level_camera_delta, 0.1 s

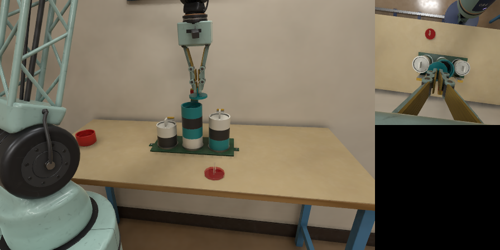R 34 234 925, 2 100 0, -98 2 19, 5. Base. Camera 1289, -1 39 92, 100 3 0

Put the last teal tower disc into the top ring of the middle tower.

R476509504500499503495
